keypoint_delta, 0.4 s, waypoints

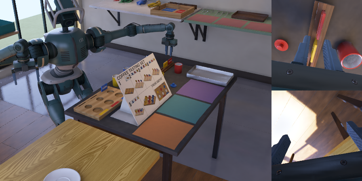R -614 794 1612, -1 100 0, 93 1 37, 110. L 251 899 2288, -1 100 0, 85 1 -53, 26. Base. Camera 1007, 0 47 88, 100 0 0

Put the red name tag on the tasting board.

R500500500 L508505512501501501501501501 B500500500
